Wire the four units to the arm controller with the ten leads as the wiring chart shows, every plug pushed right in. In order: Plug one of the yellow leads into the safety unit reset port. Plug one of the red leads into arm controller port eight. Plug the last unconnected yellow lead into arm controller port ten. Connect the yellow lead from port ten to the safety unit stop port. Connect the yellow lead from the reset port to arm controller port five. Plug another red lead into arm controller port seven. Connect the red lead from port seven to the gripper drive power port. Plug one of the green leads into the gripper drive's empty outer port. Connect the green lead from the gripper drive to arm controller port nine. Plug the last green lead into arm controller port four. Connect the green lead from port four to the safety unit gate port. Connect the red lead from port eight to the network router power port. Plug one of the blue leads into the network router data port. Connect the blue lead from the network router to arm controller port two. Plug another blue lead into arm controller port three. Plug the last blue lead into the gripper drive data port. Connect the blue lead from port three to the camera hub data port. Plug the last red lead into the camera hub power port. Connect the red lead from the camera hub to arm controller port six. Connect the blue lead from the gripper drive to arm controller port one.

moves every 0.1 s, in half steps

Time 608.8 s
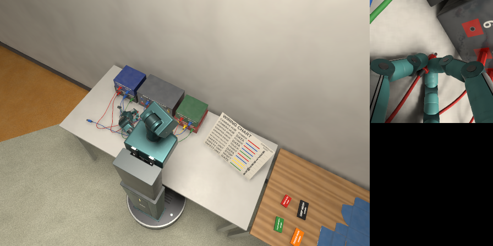C561 R434904489546556569588459475004t500486652i503502647m487507652e469871398

R500476502500498500500t500507497i500500501m509495496
R500476502t500505498i502501502m507496497
R500476500i503502502
R500478500t500505498m506497497
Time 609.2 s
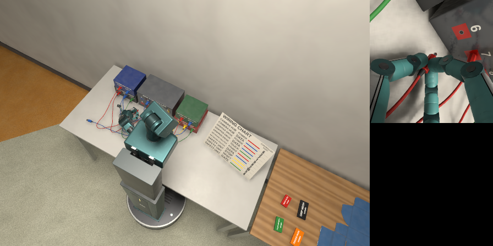C561 R434899489545556570588459476005t500486653i503502649m487507652e469871398

R500486500t500504498i503502501m505497498
Ri502501501
hold
hold
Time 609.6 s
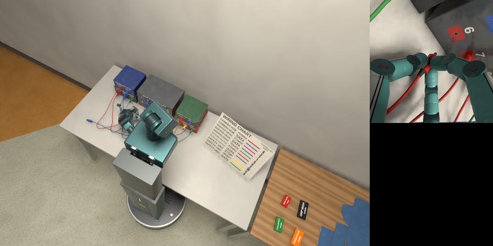C561 R434897489545556570588459476008t500486653i507504650m487508653e469871398

R506494508500496498500
R514486518500492498500
R523484524500490500500
R525486525502488500500
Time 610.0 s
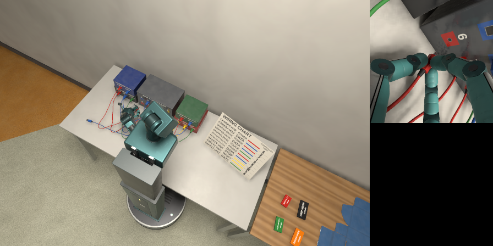C561 R437895492542556572589458480008t500486653i507504650m487508653e470871399

R523492524502488498500
R518496518502492498500
R510498510500496500500
hold
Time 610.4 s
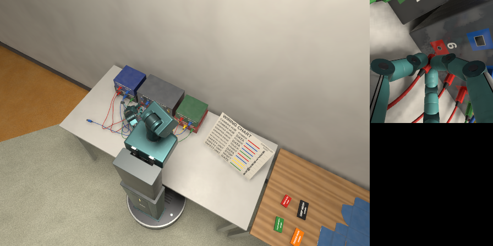C561 R440893496538555575590458486008t500486652i507504650m487508653e472872399

hold
hold
R504500508
R508500516
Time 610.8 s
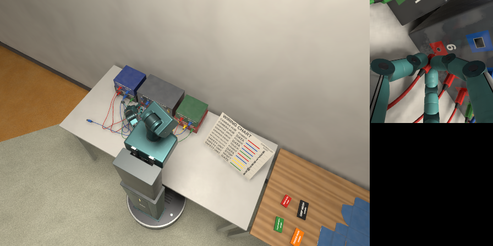C561 R441893497538555575590458486008t500486652i507504650m487508653e472871400

hold
hold
R500500500
hold
hold
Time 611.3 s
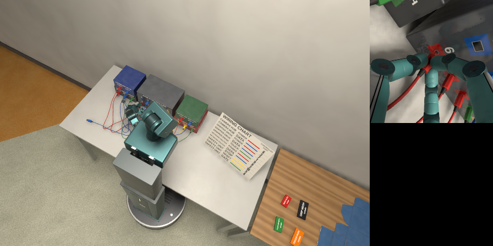C561 R441893498538555575590458486008t500486652i507504650m487508653e472871401

R502500500
R502500502
hold
R500500500
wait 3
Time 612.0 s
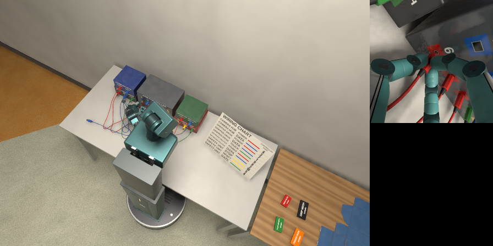C561 R442893499538555575590458486008t500486652i507504650m487508653e472871401

R502500502
R502500504
hold
hold
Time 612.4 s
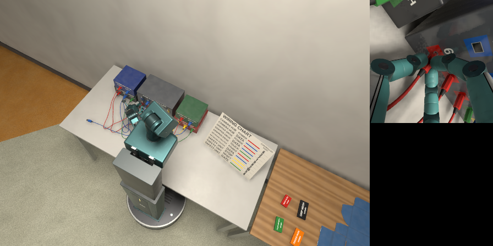C561 R442893499538555575590458486008t500486652i507504650m487508653e472871401

R502500500t500503499m506497497
hold
hold
hold
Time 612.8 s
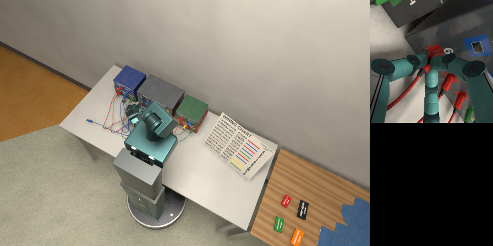C561 R442893499538555575590458486008t500485653i507504650m487507652e472871401

R500500502t500506498i498499499m508496496
R502500504t500506497i497498498m509495495
Rt500507497
hold
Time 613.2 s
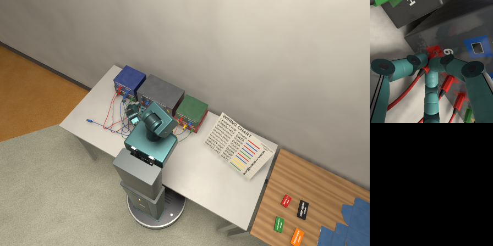C561 R442894499538555575590458486006t500486653i504503649m488507652e472871401

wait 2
Rt500508496i498499499m510495495
Rt500509496i497498498m512494494
Rt500511495i495497497m514493493
Rt500506497i501501501m509495496
Rt500508496i499499499m511494494
R502500504t500510496i498499499m513493493
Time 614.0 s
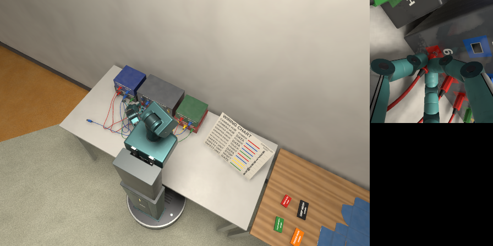C561 R442893499538555575590458486004t500486653i503502648m488507652e472871401

R504500508t500511495i496497497m514492492
R506500510i497498498
R506502510t500512494i495497497m515491491
R506502510t500513493i494496496m516491490
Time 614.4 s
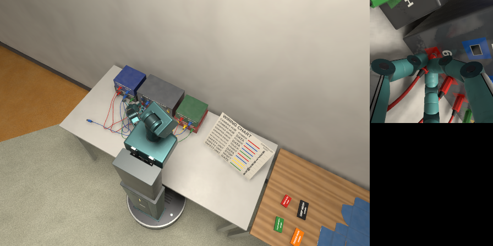C561 R443893500537555575590458486004t500486653i502501647m488507652e472871402

Rm517490490
hold
Rt500513493
hold
R504504508t500511495i496498498m515491492
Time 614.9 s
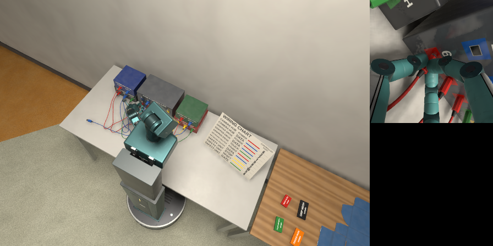C561 R443893500537555575590458486003t500486652i502501647m488507652e472871402

R504506508t500510495i497498498m514492492
R504506506i499499499m513492493
R500504500t500508496i498499499m510494494
Rt500504498i502501501m507496496
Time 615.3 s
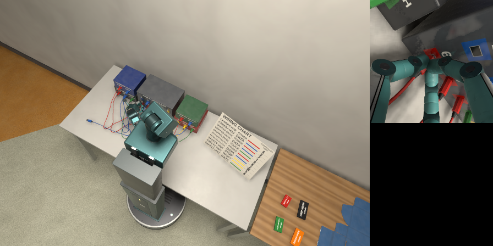C561 R443894501538555575590458486000t500488651i501501647m490506651e472871402

Rt500498500i509505504m500500499
Rt500494501i514508505m495503501
Rt500493501m494503501
Rt500493502m494504502
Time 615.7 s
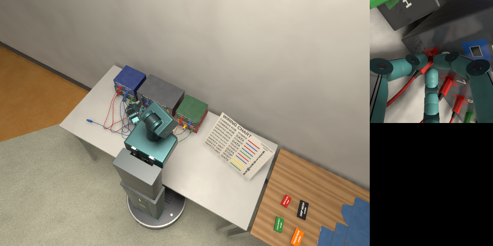C561 R443894501538555575590458486014t500484652i512507651m487508652e472871402

R500504498t500495501
R496502492508500496500t500499501m499501501
R492504488516502492500t500501500
R490506484520502490500
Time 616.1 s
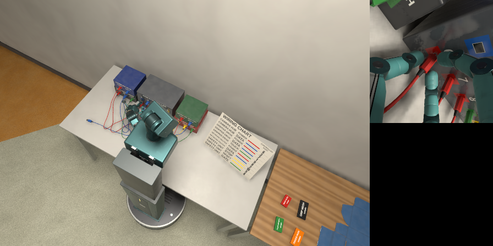C561 R442895500540549577588456483021t500480653i515509652m483510653e473872399

R492506484520502492500t500503499i499499500m503498499
R494508486518502492500t500504499i497498499m505497498
R494510488516502492500t500502500i499499501m502499500
R494506492t500502499i498499499m503498499
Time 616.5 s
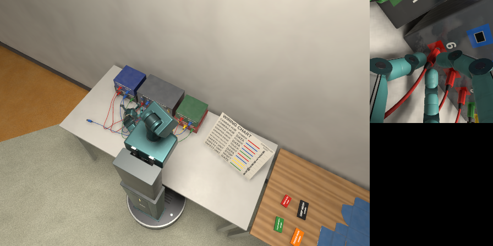C561 R441895497543537582585453476015t500484652i514508652m486508652e473873395

R498502496504500498500t500500501i500500501m499500501
hold
hold
Rt500503500i498499500m502499500
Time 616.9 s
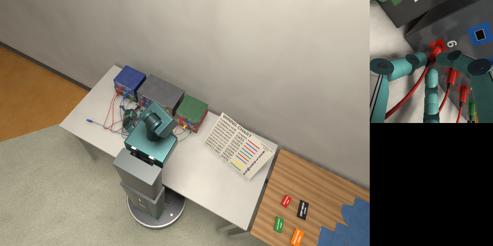C561 R441896496544534583584453474015t500484653i514508653m486508653e474873395

Rt500503499i498499499m502499499
Rt500506497i494496497m507496497
Rt500503500i497498500m503498500
Rt500503499i497498499m503498499
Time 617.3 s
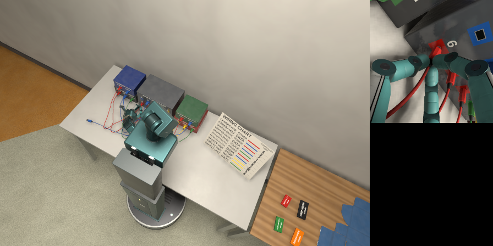C561 R441896496544534583584453474006t500488652i510506651m490506651e474873395

Rt500505498i495497497m506497497
Rt500509496i491495495m510494494
R500498500
R500496500t500507497i494497497m508495496
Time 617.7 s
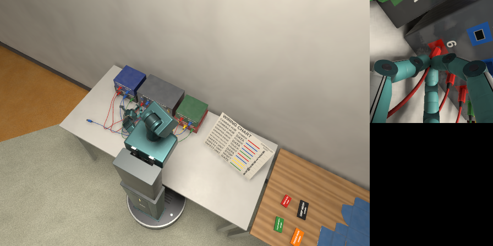C561 R440896496544534583584453474003t500490652i507504650m491505651e474873395

R500494500t500505498i496498498m506496497
R500492500
R500494502
R502496504
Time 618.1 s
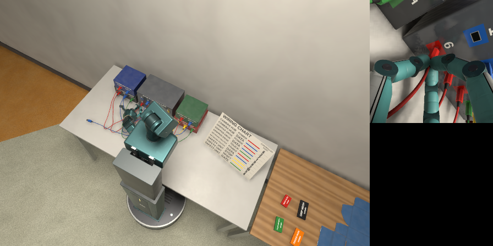C561 R440894496544534583584453474002t500489652i506504650m491505652e473873395

R504500506
R508500512
R510500516t500507497i495497498m508495496
R510500518t500508496i495497497m509495495
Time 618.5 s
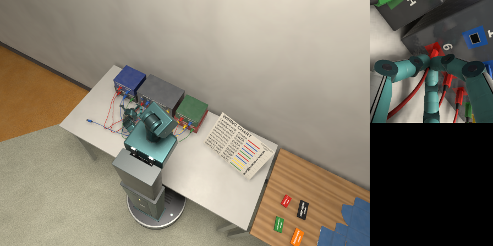C561 R441894497544534583584453475001t500489652i505503649m491505652e473873395

R512502520i495497497
R514502522
hold
hold
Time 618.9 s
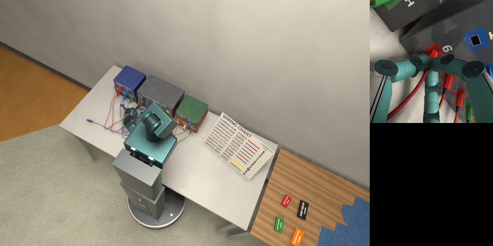C561 R442894498544534583585453475001t500490652i505503649m491505651e473872396

R504500510t500509496i494497497m511494494
R502500504
R502500504t500505497i498499499m508496496
Rt500499499i505503502m500500499
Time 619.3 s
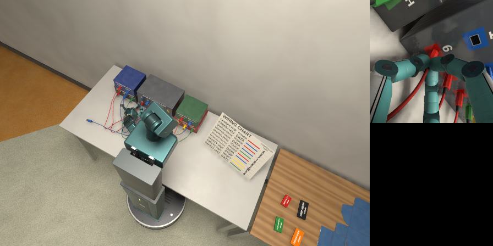C561 R441894498544534583584453474002t500489652i505503649m491505651e473873396

Rt500494500i509505503m495503501
Rt500493501i511506504m494503501
Rt500494501m494503501
R500500500t500496501m496503501
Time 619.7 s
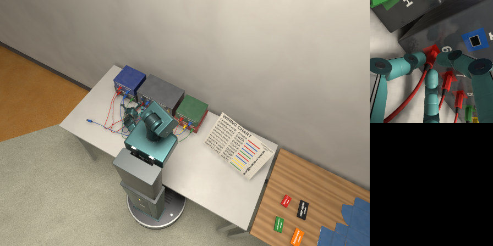C561 R442894499544534583584453474018t500482653i515509653m485509652e473872396

R496492492t500496500i504502500m496502500
R492484486498500502500
R490474478492500504500
R487470474484500508500
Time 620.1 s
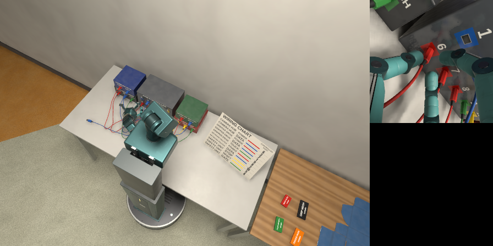C561 R440890495543538582585454476025t500479653i518510652m482510652e473873395

R485470474482500508500
R487474476486500508500
R490480482490500506500
R494486488492502504500
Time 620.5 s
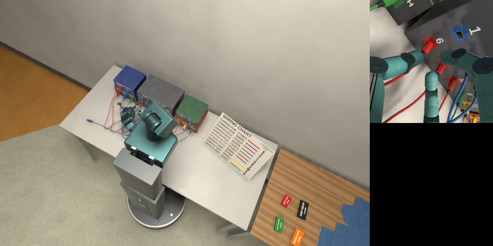C561 R437886490541548578588457481025t500479653i518510652m482511652e472872396

R498492494494502502500
hold
R500500500500500500500
hold
R500500498500498500500t500499500i501500500m499500500
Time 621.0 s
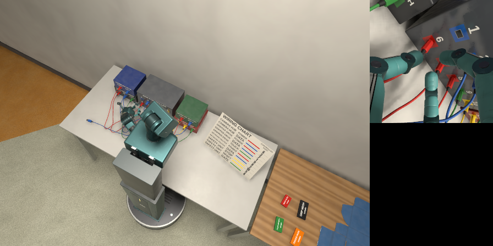C561 R437885490541550576588457481025t500479653i518510652m482511652e471872397

R492490492500494500500
R482480484498486500500
R467474473498478500500
R457474463498472498500
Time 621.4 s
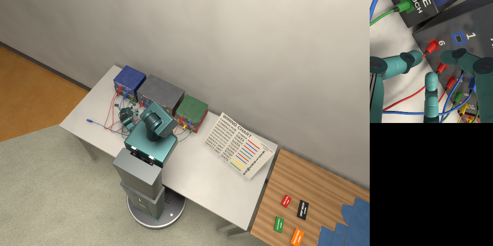C561 R431881485531551581590457493027t500478653i519511652m481511652e471872396

R449476455498466498500
R447482453498464500500
R449490455498464500500
R453496457498464500500
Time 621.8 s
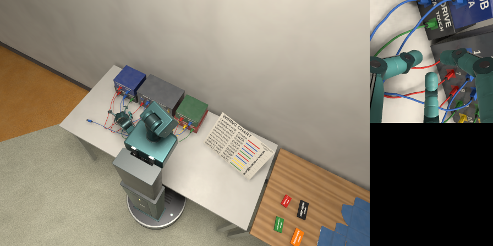C561 R421878477511552585589456515027t500478653i519511652m481511652e473873392

R457500463498464500500
R457504467498462500500
R457508475498462500500
R456510481498464498500
